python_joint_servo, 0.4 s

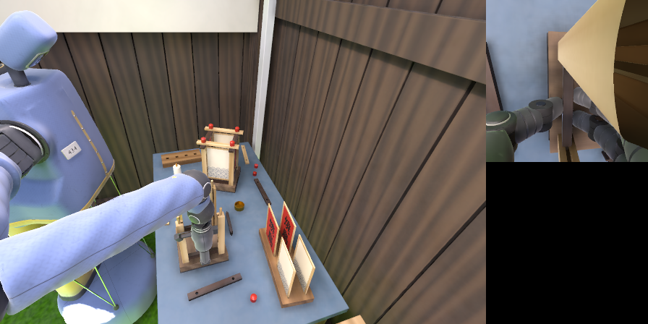R joints 115 52 -123 121 -65 12 52, 634 -272 846, -4 15 -99, -25 96 15, 7, tips 0 -15 176, 15 14 178, -15 16 178. Torso joints 591. Base. Camera 735 -776 1626, 4 80 -60, 100 -1 5
arm.servo_j([2.008, 0.908, -2.146, 2.116, -1.129, 0.203, 0.915])
arm.gripper.move(0.007)
arm.move_thumb(0.000, -0.015, 0.176)
arm.move_index(0.015, 0.014, 0.178)
arm.move_middle(-0.015, 0.016, 0.178)
torso.move(0.591)
base.move(0.000, 0.000, 0.000)

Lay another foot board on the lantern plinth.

arm.servo_j([1.993, 0.912, -2.139, 2.116, -1.128, 0.190, 0.911])
arm.gripper.move(0.000)
arm.move_thumb(0.000, -0.006, 0.173)
arm.move_index(0.015, 0.007, 0.176)
arm.move_middle(-0.015, 0.008, 0.175)
